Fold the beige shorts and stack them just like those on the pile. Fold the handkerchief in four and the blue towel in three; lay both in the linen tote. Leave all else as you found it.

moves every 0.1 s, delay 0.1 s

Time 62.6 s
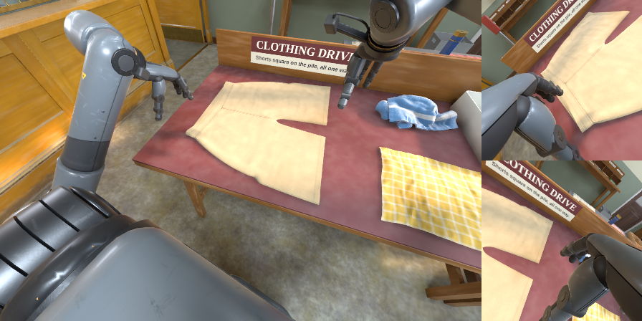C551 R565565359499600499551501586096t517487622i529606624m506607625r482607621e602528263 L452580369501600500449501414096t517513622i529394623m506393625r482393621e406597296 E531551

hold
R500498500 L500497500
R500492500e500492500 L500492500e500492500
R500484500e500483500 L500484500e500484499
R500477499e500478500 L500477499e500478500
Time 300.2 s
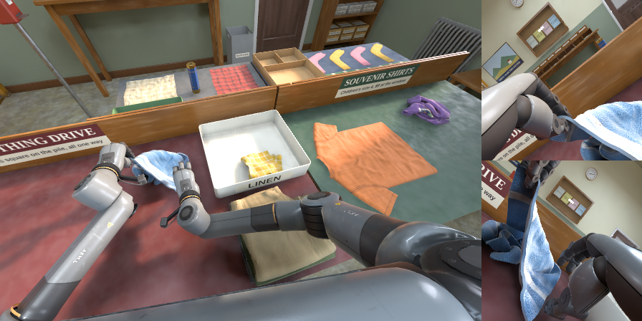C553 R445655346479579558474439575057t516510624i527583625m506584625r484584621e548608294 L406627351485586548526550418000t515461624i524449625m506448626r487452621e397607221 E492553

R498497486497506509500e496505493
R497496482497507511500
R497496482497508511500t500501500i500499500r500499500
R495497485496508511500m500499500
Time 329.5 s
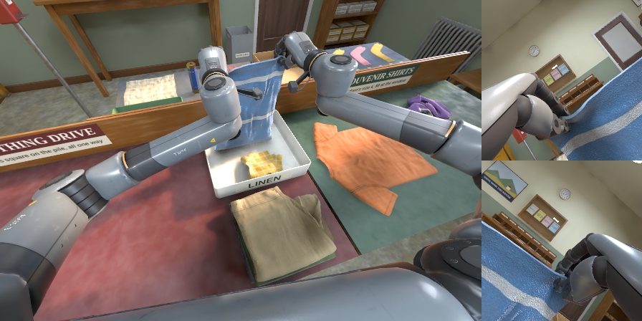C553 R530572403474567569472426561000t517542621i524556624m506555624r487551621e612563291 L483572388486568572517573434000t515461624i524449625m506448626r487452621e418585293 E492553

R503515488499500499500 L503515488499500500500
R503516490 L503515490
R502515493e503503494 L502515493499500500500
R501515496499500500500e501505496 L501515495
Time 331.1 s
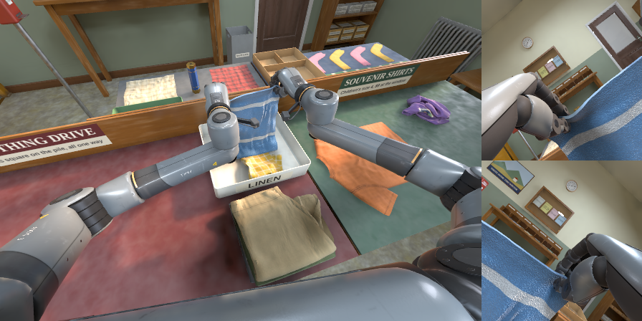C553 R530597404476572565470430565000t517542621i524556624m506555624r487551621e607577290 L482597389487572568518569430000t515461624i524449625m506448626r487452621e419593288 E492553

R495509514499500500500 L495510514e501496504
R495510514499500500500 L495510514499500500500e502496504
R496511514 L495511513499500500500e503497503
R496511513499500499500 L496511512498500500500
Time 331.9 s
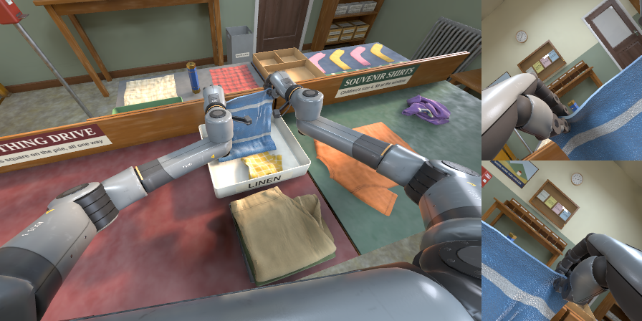C553 R526607416477575562469434568000t517542621i524556624m506555624r487551621e597583298 L479607401488575565519566427000t515461624i524449625m506448626r487452621e422591290 E492553

R497512509 L497513509498500500500
R497512508498500500500 L497512508
R498511508 L497511507498500499500
R498509507499500499500 L497510506
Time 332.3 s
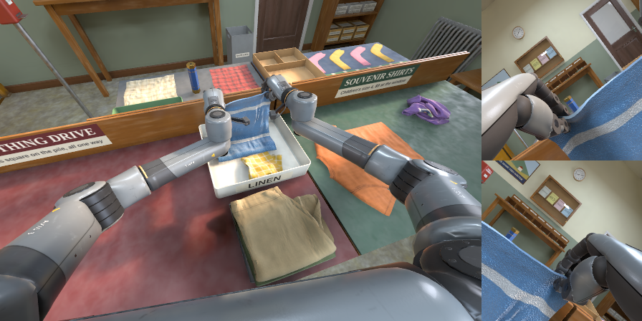C553 R525613420478577560469436570000t517542621i524556624m506555624r487551621e592585300 L477613405488577563519564426000t515461624i524449625m506448626r487452621e424592291 E492553

R499506503 L498506504
R500501501
hold
hold
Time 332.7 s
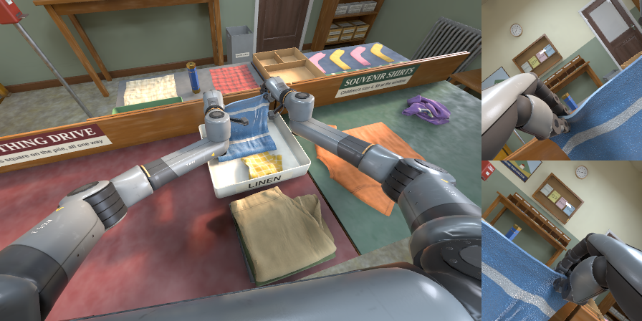C553 R524616422478577559468437571000t517542621i524556624m506555624r487551621e590586302 L477616407489578562519563425000t515461624i524449625m506448626r487452621e426592291 E492553

hold
R500500500
hold
hold
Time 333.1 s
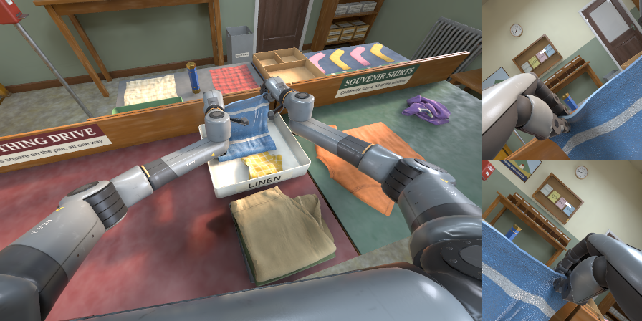C553 R524615422478577560468437571000t517542621i524556624m506555624r487551621e589586302 L477616407489578562519563425000t515461624i524449625m506448626r487452621e425592291 E492553

hold
R499504503499500499500 L499504503498501500500
R498509507497500499500 L498509506497501500500
R497512509497500499500 L497512508497500499500
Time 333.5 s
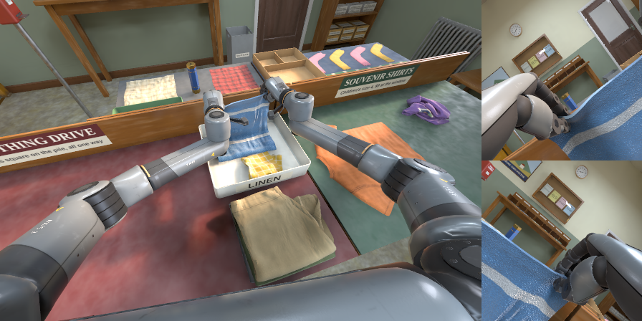C553 R524616422479578559468437571000t517542621i524556624m506555624r487551621e589586302 L477616407489578561519562424000t515461624i524449625m506448626r487452621e426592292 E492553

R498513508497500499500 L497513508497500499500
R498513506497500499500 L497513507497500500500
R499513505497501499500i499484493 L499513504497500500500e504498503
R500513502497501498500 L500513501497500499500
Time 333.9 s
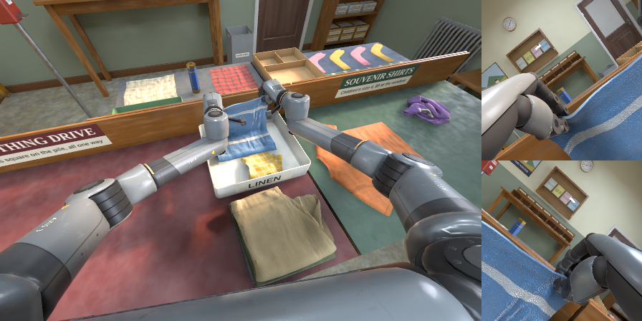C553 R523622425480581555467441574000t517542621i524556624m506555624r487551621e585585305 L476622410490581558519558421000t515461624i524449625m506448626r487452621e429591292 E492553

R500513500497500498500 L499513499497500499500
R501513498497500498500 L500513498496500499500
R501513496496500499500 L501513497496500499500
R502512495496500499500 L501513495496500499500
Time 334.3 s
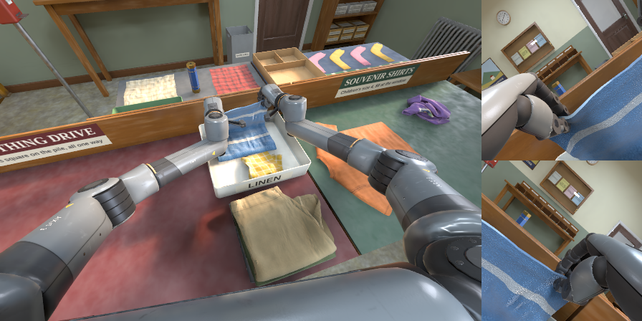C553 R523628425482584551466446577000t517542621i524556624m506555624r487551621e583584307 L476628411491584553520554418000t515461624i524449625m506448626r487452621e430591293 E492553

R502512495497500499500 L501513494496501499500
R502512494497500498500e503493502 L502511494497501499500
R502512493497501498500 L502510493497500499500
R503510493497501499500 L503511492497500500500
